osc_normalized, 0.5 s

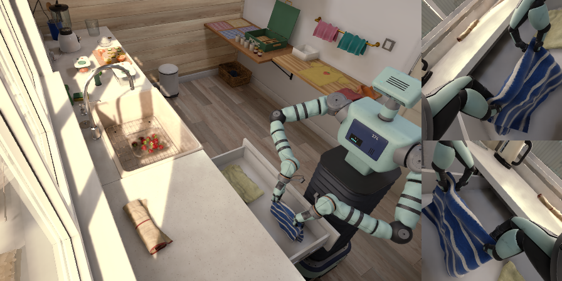R 460 -79 881, -12 7 -99, 96 25 -9, 0, tips 14 34 103, 16 47 104, 4 47 105. L 460 73 881, -12 -8 -99, -96 27 9, 2, tips 14 -31 104, 14 -46 105, 4 -45 105. Base. Camera 1249 468 2063, -40 -63 -67, -87 49 6

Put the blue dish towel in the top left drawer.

[0.148, 0.000, -0.093, -0.013, 0.075, 0.000, 1.00, 0.000, 0.000, 0.000, 0.000, 0.000, 0.000, 0.000, 0.000, 0.000, 0.153, -0.004, -0.102, 0.026, 0.078, -0.002, 1.00, 0.000, 0.000, 0.000, 0.000, 0.000, 0.000, 0.000, 0.000, 0.000, 0.000, 0.000, 0.000]
